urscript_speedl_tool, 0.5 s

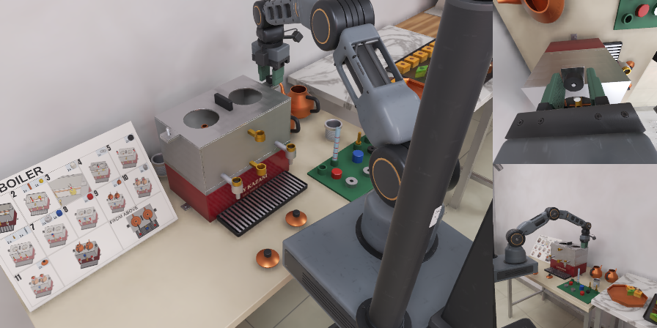R 44 590 1113, 1 100 0, 74 -1 -67, 38. Base. Camera 1604, -3 63 77, 100 5 0

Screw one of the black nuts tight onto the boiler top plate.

speedl(in_tool([0.000, 0.000, 0.000, -0.01, 0.00, -2.23]), a=5)
rq_move(152)
set_base([0.000, 0.000, 0.000])
